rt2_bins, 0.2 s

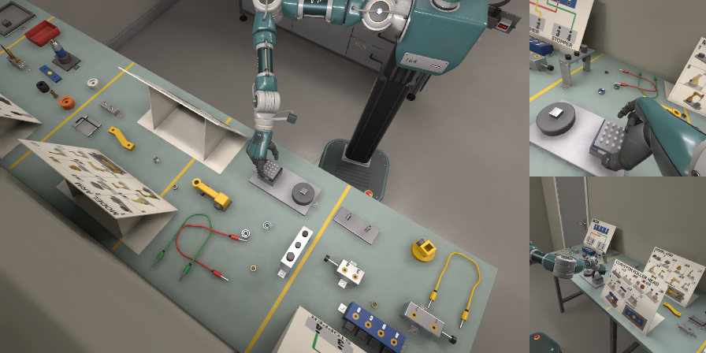R 499 -368 85, 10 34 -94, 97 -25 2, 49, tips 15 3 124, 15 90 126, 6 44 74, -10 41 65, -22 40 58. Base. Camera 1018 -215 1076, -43 -14 -89, -32 95 0

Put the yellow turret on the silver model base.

0 128 129 138 128 128 130 125 128 128 128 128 128 128 128 128 128 128 127 129 128 128 128 128 128 128
